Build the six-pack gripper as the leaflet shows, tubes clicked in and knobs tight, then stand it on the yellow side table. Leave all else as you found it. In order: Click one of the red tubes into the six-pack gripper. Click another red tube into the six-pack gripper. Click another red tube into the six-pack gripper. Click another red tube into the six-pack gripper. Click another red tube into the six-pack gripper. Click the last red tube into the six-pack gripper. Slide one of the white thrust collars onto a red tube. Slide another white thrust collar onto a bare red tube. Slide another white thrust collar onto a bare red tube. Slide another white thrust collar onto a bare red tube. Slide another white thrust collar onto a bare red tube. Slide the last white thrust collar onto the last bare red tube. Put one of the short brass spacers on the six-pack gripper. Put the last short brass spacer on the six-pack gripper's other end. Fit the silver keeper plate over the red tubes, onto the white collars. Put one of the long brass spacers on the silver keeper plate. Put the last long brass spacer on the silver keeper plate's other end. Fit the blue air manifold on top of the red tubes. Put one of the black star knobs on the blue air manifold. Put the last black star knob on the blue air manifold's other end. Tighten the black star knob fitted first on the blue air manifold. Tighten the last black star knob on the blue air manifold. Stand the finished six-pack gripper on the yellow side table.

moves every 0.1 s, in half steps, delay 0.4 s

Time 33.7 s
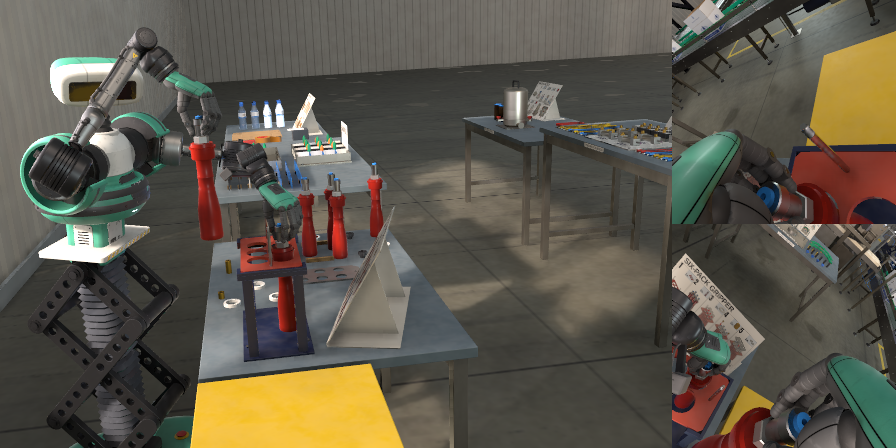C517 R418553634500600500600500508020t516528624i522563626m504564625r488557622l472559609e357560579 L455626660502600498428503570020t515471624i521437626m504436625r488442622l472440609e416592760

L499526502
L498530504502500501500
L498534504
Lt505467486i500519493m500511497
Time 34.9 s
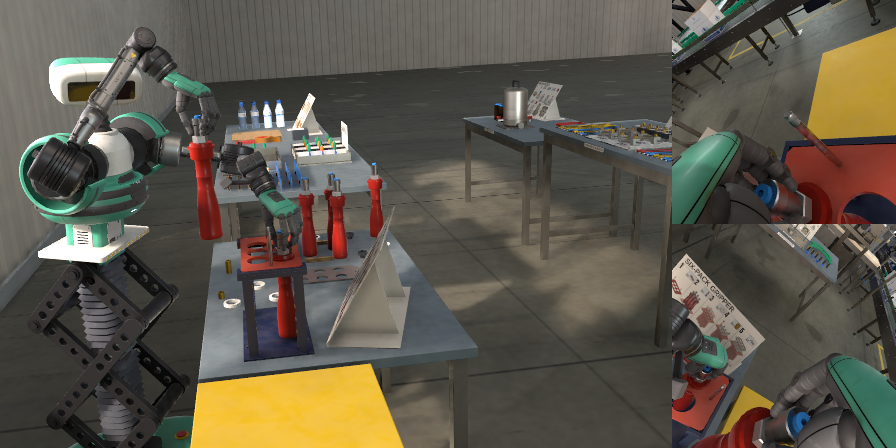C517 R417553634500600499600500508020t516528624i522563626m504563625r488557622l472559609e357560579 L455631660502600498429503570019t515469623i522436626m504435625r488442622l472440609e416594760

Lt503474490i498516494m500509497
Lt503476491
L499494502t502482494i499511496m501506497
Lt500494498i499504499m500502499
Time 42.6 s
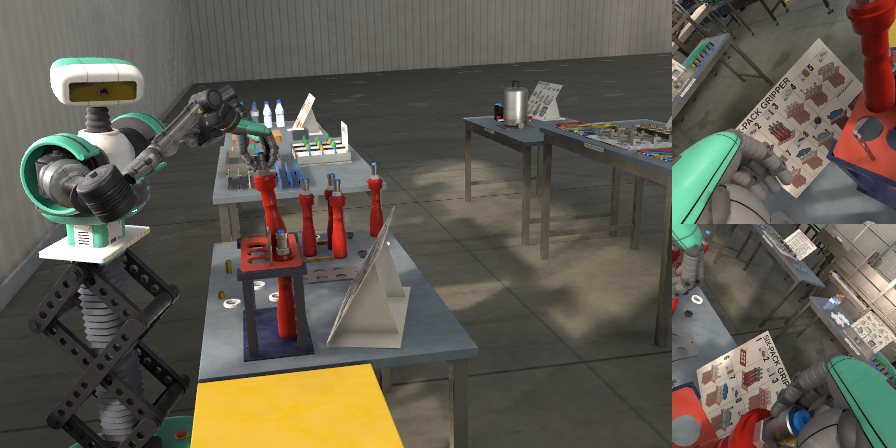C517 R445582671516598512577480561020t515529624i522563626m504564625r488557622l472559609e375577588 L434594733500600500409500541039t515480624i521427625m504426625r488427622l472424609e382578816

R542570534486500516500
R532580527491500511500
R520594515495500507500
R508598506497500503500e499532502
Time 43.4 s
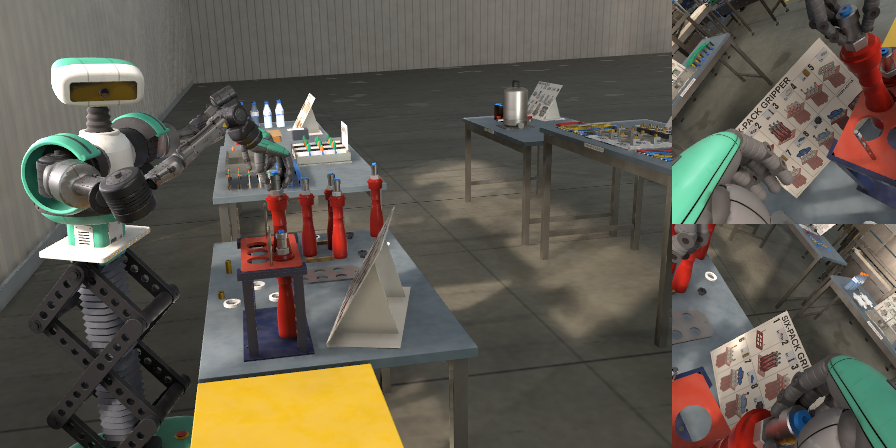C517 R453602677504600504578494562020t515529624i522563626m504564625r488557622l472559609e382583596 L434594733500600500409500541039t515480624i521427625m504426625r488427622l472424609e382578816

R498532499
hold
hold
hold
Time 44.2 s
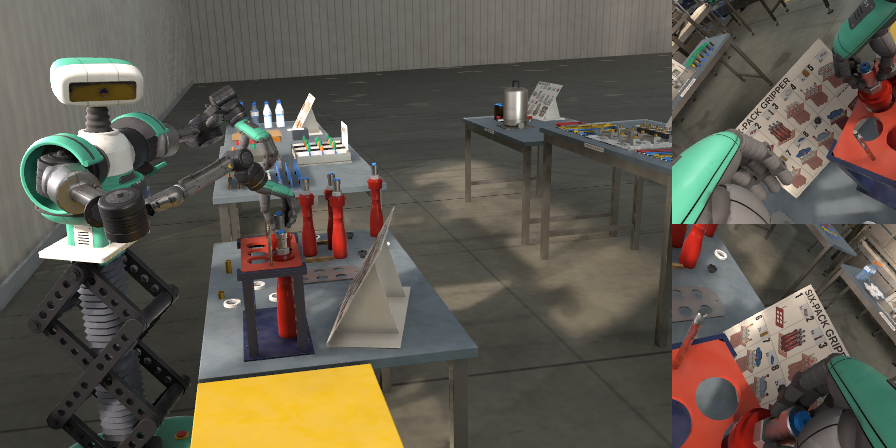C517 R453623677504600503578495562020t515529624i522563626m504564625r488557622l472559609e379590595 L434594733500600500409500541039t515480624i521427625m504426625r488427622l472424609e382578816

R494516499
R496514500
R497510501
R500502500
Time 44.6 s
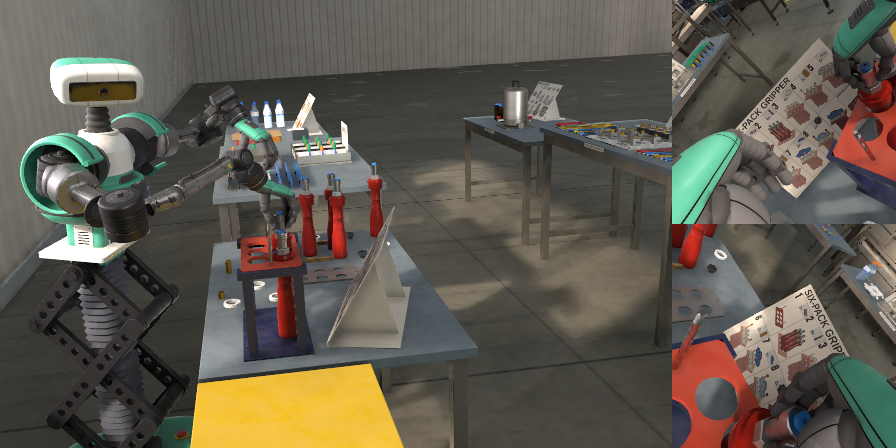C517 R453624677504600503578495562020t515529624i522563626m504564625r488557622l472559609e379591595 L434594733500600500409500541039t515480624i521427625m504426625r488427622l472424609e382578816

Rt503523493m500490496
R500496500
hold
R500506500t502525491i498483494
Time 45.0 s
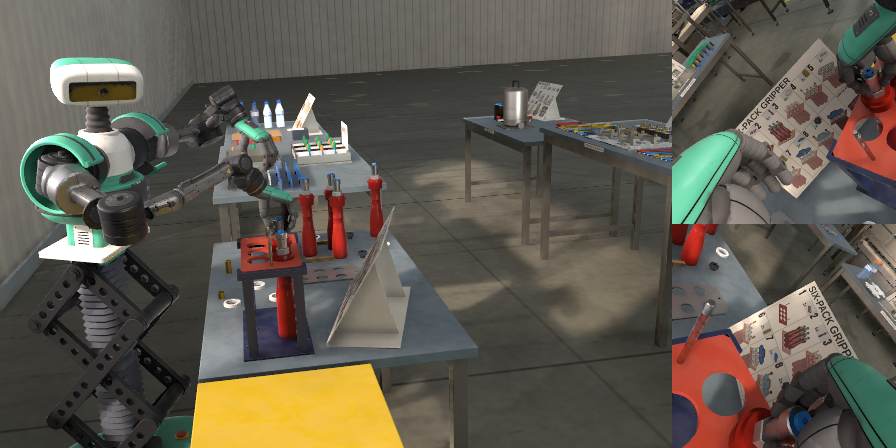C517 R452627677504600503578495562020t515529624i522563626m504564625r488557622l472559609e379592594 L434594733500600500409500541039t515480624i521427625m504426625r488427622l472424609e382578816

R500520500
R498532499t502524491i499484494
R498530499t501524492
R498526499
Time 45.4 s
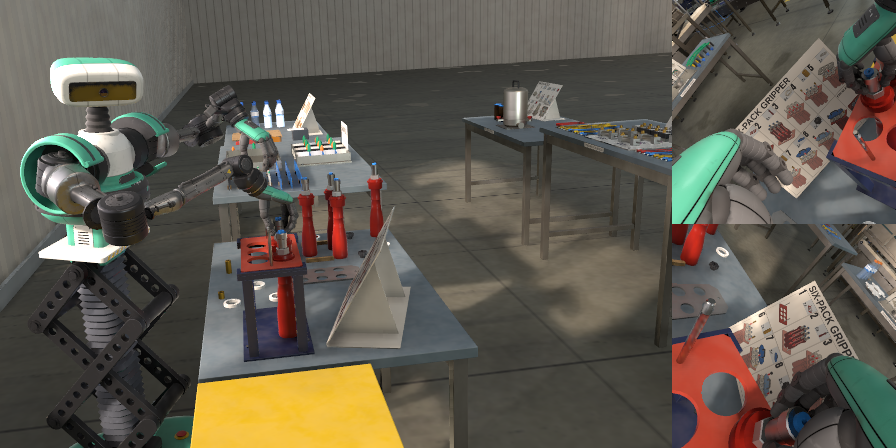C517 R452627677504600503578495562020t516528624i521563626m504563625r488557622l472559609e379592595 L434594733500600500409500541039t515480624i521427625m504426625r488427622l472424609e382578816

R498532499t501524492i499483494e498506499
R498536499t501526491i499482494m501490496
Rt502529489m501491497
Rt503531487i499481493
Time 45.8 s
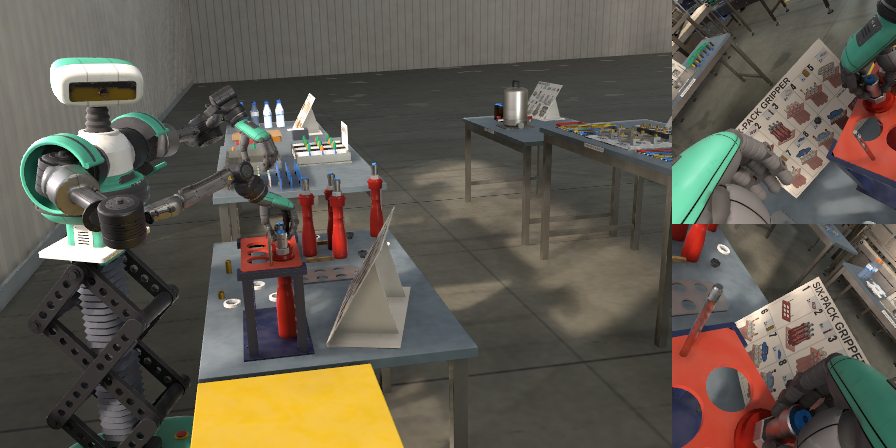C517 R452631677505600503578494562020t516529624i521564626m503563625r488557622l472559609e378594594 L434594733500600500409500541039t515480624i521427625m504426625r488427622l472424609e382578816

R500534500t503532486m501490496
R500522500
R500500500i499480492
R500490500t503532486i499479492m501489496
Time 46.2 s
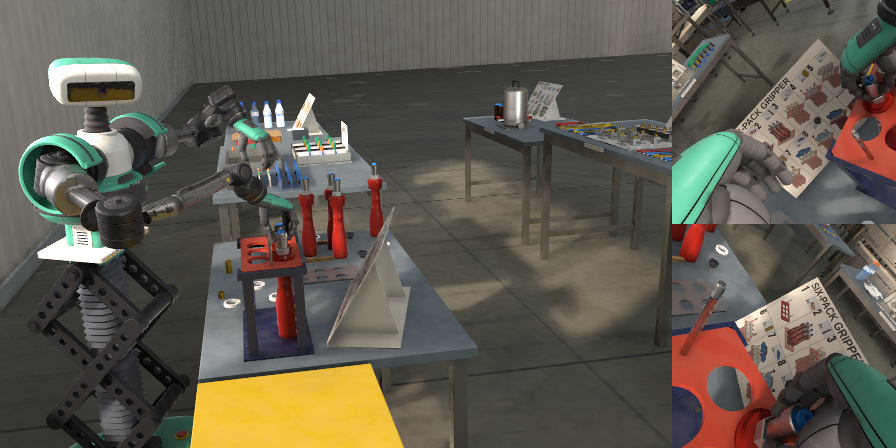C517 R452632677506600504578493562019t516530623i521564626m503564625r488557622l472559609e378594594 L433594733500600500409500541039t515480624i521427625m504426625r488427622l472424609e382578816

R500490500
hold
Rt503531487i499481493m501490496
Rt502529488
R500494500t501522493i499486496m501492498 Lt500503500i500497500m500497500r500496500l501496500
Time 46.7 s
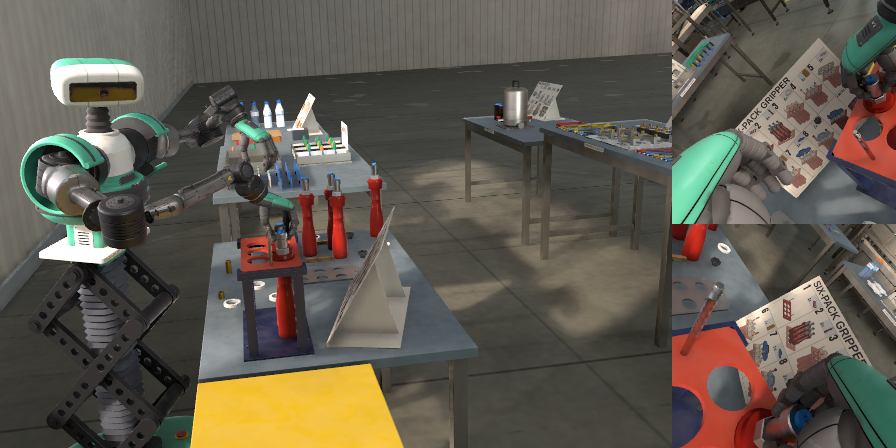C517 R452631677504600503578495562019t516530623i521564626m503564625r488557622l472559609e378593594 L434594733500600500409500541039t515480624i521427625m504426625r488427622l472424609e382578816

Rt500508498i500495499m500497499 Lt500505500i500495500m500496500r500495500l501495500
Rt500499500i500501500m500501500r500501500l500501500 L498498499r500495500
Rr500502500l500502500
R500492500t500499499i500502499m500502499r500503500l500503500 L501498507500498500500m500499500
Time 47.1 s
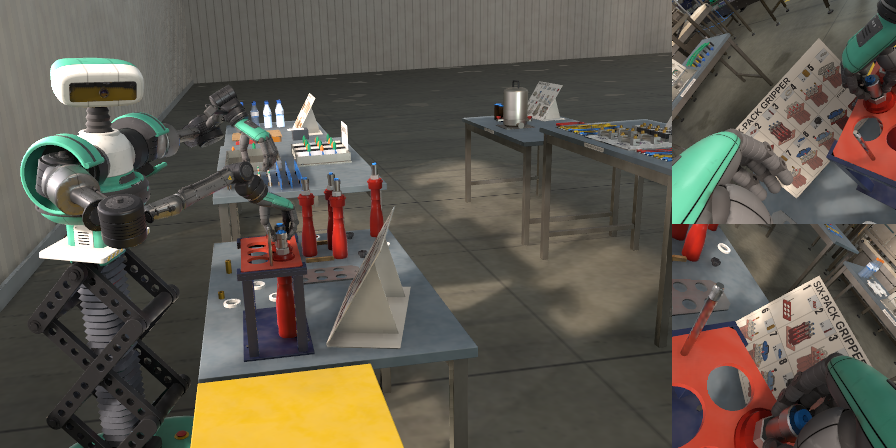C517 R452631677504600503578495562020t516530624i521564626m503564626r488557622l472559609e378593594 L434594733500600500409500541039t515480624i521426625m504426625r488426622l472423610e382578816

R497478501t500499500i500502500m500503500r500503500l500503500 L517504540500490500500
R497458501t500495500i500505500m500506500r500507500l500507500 L535510579500480500500
R497436501t499492501i500507500m500507500r500510500l499513500 L544514603500474500500
R499430502t499494501m501505500r500510500l500513500 L545512605500472500500
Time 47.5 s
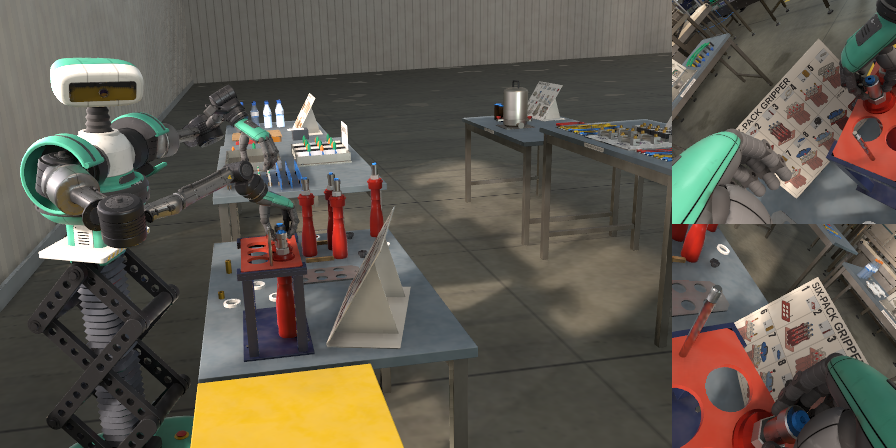C517 R452630677505600503578494562024t516527624i521566626m503566626r488559622l472561609e378593594 L434594733500600500408500540048t514485624i521422625m504422625r487421622l473419609e382578816

R500450500r500509500 L544512603500472500500
Ri500501500r500505500 L546512603500472500500
R501498498 L546512603501470498500
L546512603503470499500
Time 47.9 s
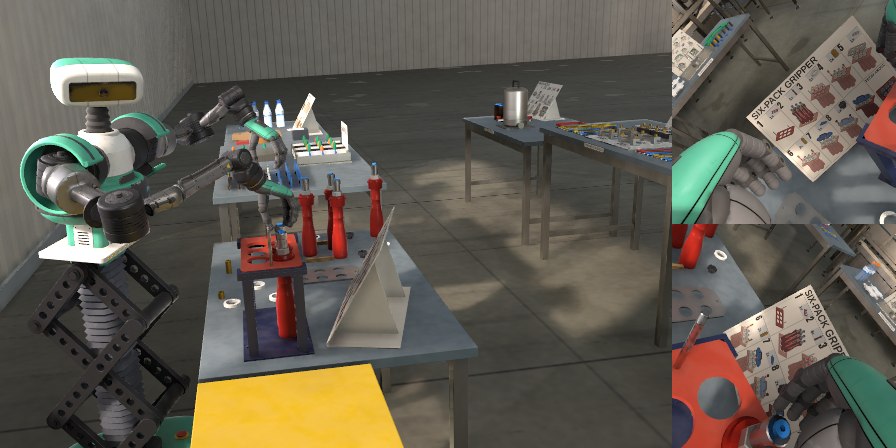C517 R452619677505600503578494562037t515521624i521573626m503573626r488569622l472573609e380589595 L442596751500600500403500525048t514485624i521422625m504422625r487421622l473419609e371576822

L544512603502472501500
Ri500499500 L546512603500472500500
L546510603501472498500
L544510603501472498500
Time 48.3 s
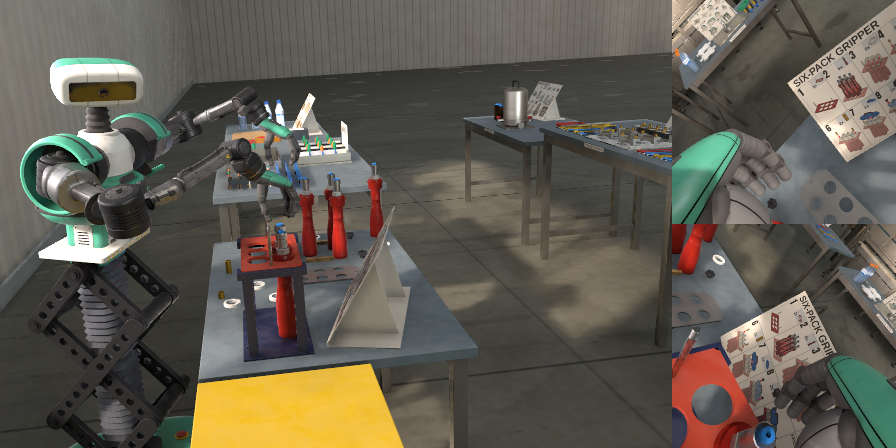C517 R452617677504600503578495562039t515520625i521574626m504573626r488574622l472576609e380588595 L450598769500600500400500508048t514485624i521422625m504422625r487421622l473419609e364575824

L544512603503472499500
L547512602502472501500
L547512602500472500500
L547512602501472498500
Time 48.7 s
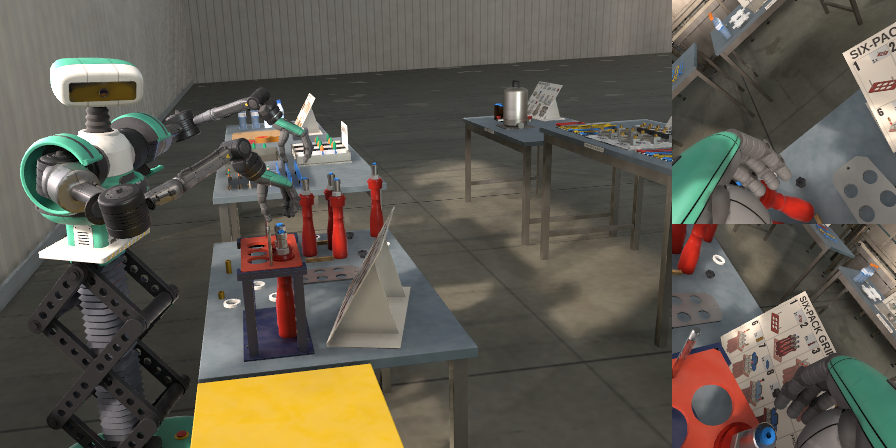C517 R452617677505600503578495562038t515520625i521573626m504573626r488574622l472576609e380588595 L460601792500600500401500487048t514485624i521422625m504422625r487421622l473419609e362574825

L545512601503472499500
L547510602503472499500
L547508602501472498500e547510483
L547508602501472498500e554508478
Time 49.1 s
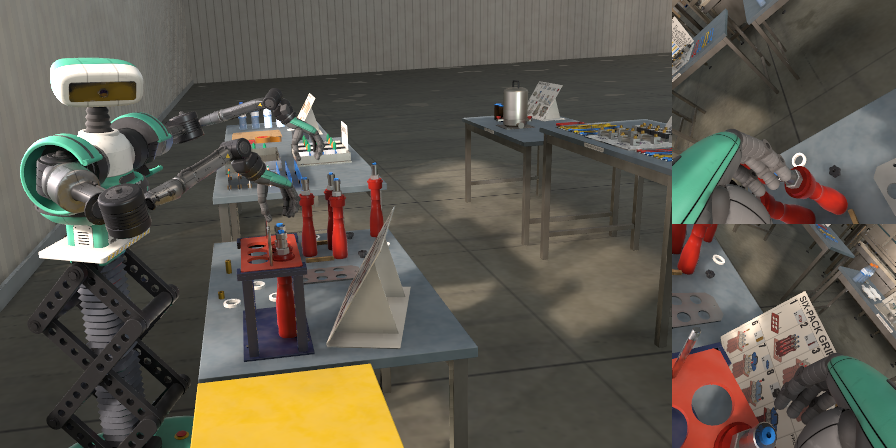C517 R452617677505600503578495562038t515520625i521573626m504573626r488574622l472576609e380588595 L469603813500600499405499468048t514485624i521422625m504422625r487421622l473419609e366576823

L547508602503472499500e559504471
L545516596503472499500e564508465
L536530573503480497500
L524546545503488499500
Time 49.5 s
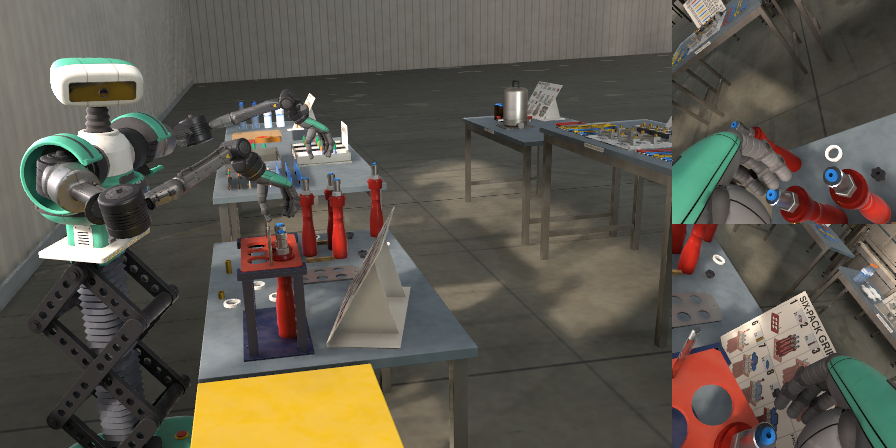C517 R452617677505600503578495562038t515520625i521573626m504573626r488574622l472576609e380588595 L478605834500600499413499450048t514485624i521422625m504422625r487421622l473419609e375579820

L513536521503494499500
hold
L501500498
hold
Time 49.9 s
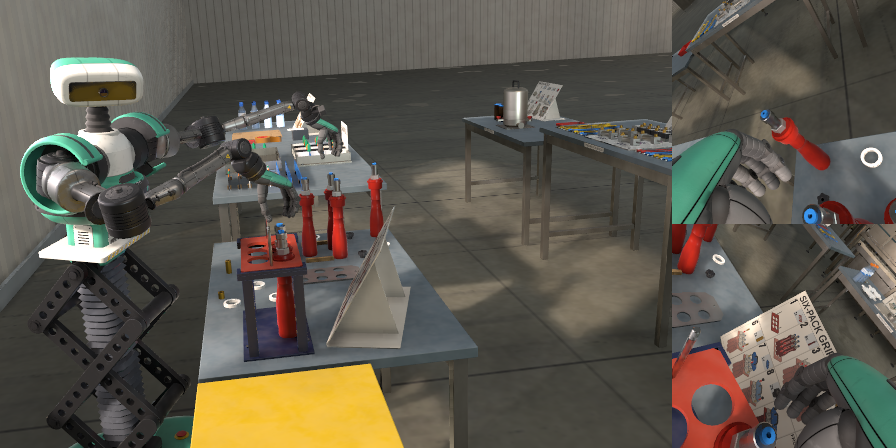C517 R452617677504600503578495562038t515520625i521573626m504573626r488574622l472576609e380588595 L485612849499600499421499438048t514485624i521422625m504422625r487421622l473419609e385580814

hold
hold
hold
L501500498
